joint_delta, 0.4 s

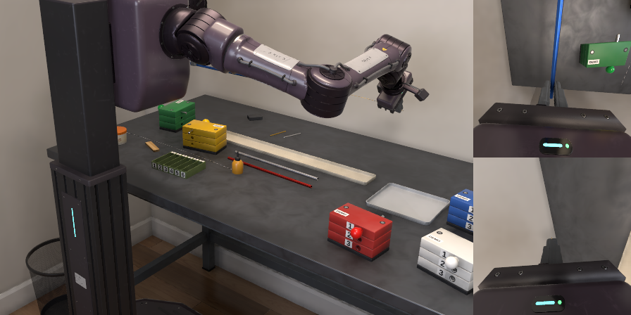R joints 30 70 -22 86 -53 -8 -3, 623 -457 983, 69 14 -71, -73 9 -68, 0. L joints 112 33 -130 63 -73 29 -150, 606 327 986, 0 1 -100, -100 -3 0, 7. Torso joints 736. Base. Camera -856 -1112 1502, 70 59 -40, 65 -76 1

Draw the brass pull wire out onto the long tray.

R562493471491339495532500 L434526483463565487471493 B500500500
